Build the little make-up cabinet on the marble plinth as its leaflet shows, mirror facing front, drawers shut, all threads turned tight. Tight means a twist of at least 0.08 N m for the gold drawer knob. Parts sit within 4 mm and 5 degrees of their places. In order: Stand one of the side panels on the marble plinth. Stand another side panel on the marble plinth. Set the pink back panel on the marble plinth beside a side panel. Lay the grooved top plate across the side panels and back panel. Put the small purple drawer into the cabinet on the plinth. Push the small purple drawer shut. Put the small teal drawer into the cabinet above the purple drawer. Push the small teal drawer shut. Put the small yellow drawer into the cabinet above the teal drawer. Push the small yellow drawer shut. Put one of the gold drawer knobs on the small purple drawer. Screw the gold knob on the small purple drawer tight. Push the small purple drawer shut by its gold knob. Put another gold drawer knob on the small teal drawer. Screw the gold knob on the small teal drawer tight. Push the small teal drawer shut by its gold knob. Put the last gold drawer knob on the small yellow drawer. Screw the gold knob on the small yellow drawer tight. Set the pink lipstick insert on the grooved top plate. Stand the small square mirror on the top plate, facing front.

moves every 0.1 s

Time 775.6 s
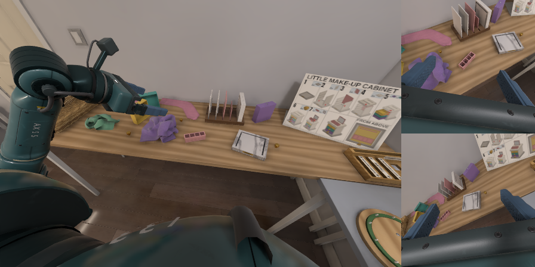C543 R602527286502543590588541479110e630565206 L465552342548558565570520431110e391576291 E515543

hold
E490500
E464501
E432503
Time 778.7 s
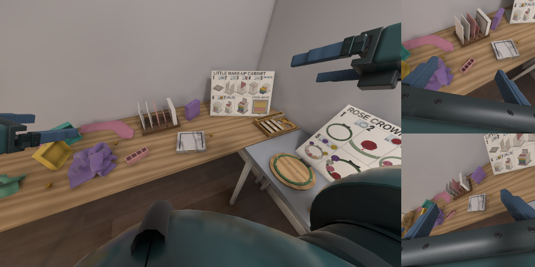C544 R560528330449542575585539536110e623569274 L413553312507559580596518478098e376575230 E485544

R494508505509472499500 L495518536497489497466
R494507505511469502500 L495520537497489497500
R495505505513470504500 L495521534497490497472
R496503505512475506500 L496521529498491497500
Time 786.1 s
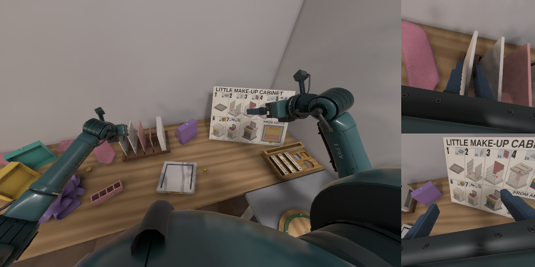C544 R559574361471556578594500534110e606594273 L402616370478572566596505527016e399588261 E485544

hold
hold
hold
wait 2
L500491500
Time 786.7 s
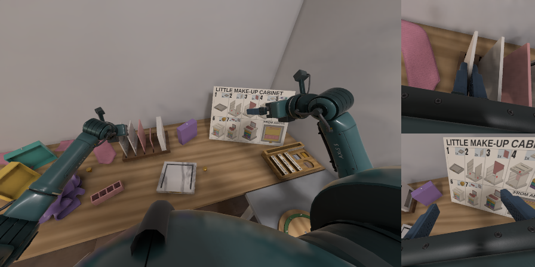C544 R559574361471556578594500534110e606594273 L402616370478572566596505527006e399588261 E485544

L499481498
L499472492500501500500
L499471481500503500500
L499480465500506499500
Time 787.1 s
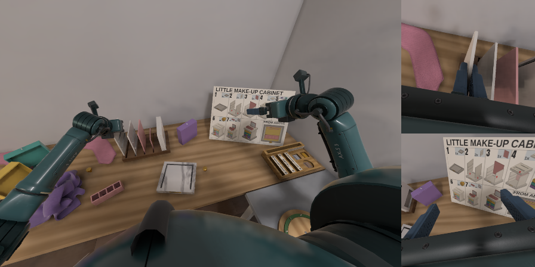C544 R559574361471556578594500534110e606594272 L401606366479572566597505525006e395586259 E485544

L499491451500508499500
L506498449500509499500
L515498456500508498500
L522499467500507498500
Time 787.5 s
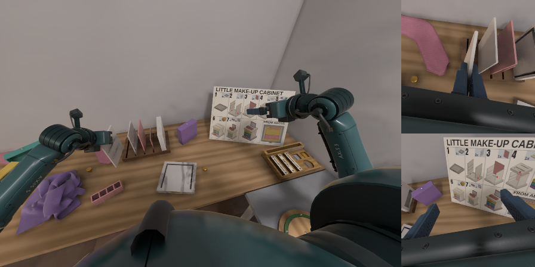C544 R559574361471556578594500534110e606594273 L404603346488572568599503514006e385586242 E485544

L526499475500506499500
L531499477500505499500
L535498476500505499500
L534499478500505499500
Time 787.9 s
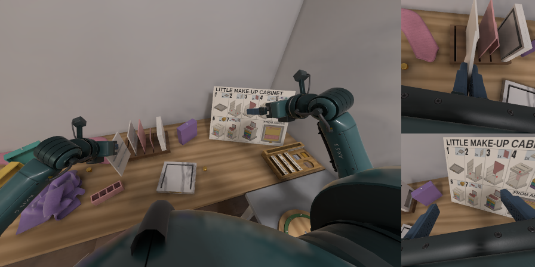C544 R559574361471556578594500534110e606594273 L417603336495572569600502506006e385587236 E485544

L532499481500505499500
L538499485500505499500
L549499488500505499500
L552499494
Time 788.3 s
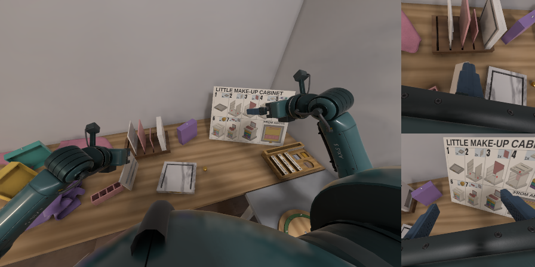C544 R559574361472556578594500534110e606594273 L434602329500572570600500499000e389591238 E485544

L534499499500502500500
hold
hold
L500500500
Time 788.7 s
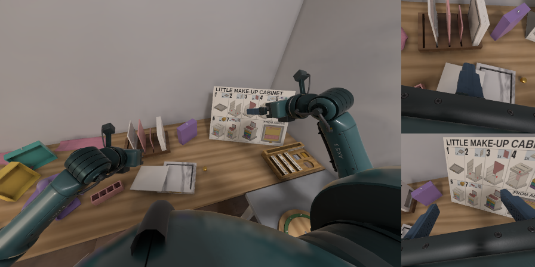C544 R559574361472556578594500534110e606594273 L442602329502572570600500497000e393594243 E485544

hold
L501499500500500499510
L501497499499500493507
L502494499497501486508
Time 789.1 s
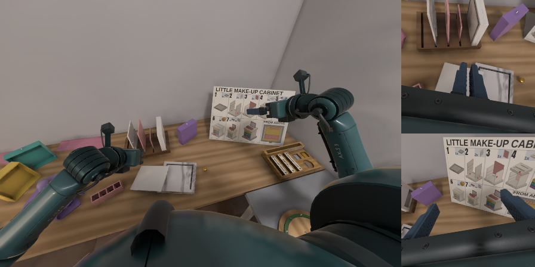C544 R559574361471556578594500534110e606594273 L443601329505572569600496497006e393594242 E485544

L504491499494501477500
L506490498491500470508
L507492498490499466500
L506496498488497465507
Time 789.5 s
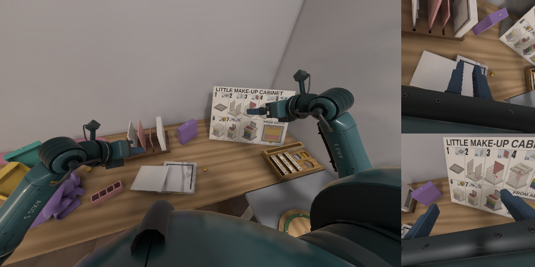C544 R559574361471556578594500534110e606594273 L445598328534571561590457500017e392594238 E485544

L506500498487496464500
L506502498486496464507
L506502498485496463500
L505501498485495464508
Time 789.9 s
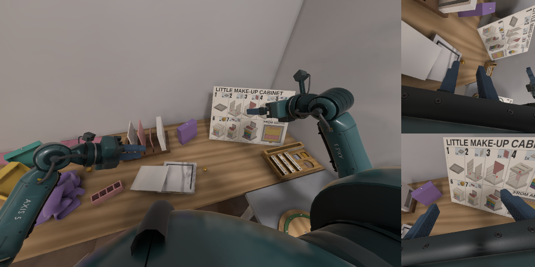C544 R559574361471556578594500534110e606594273 L447598327566556551555418518031e396599233 E485544

L504501499483493464500e520517490
L503501499481492464507e522517491
L503501499480492464500
L502501500479492465507
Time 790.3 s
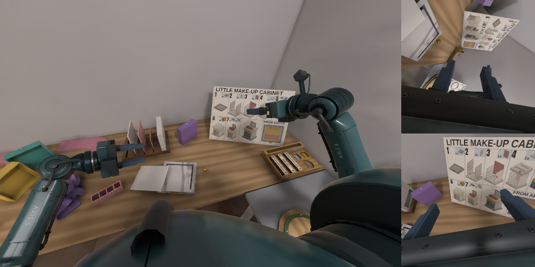C544 R559574361471556578594500534110e606594273 L449599327583528548504411545046e404606229 E485544

L501501501478492464500
L500501502478492465506
L500502501479492468500
L499502501480492471503e523510487
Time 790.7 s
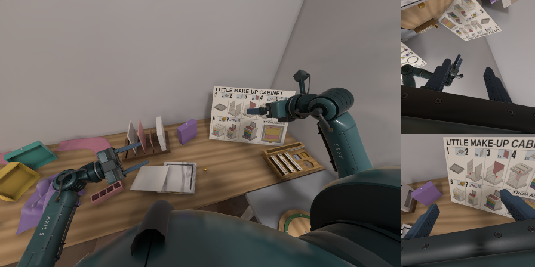C544 R559574361471556578594500534110e606594273 L449599327584500554457440567059e413611224 E485544

L499503502481492472500
L498503502481492473503
L498505502480490472500
L497507503478488469500
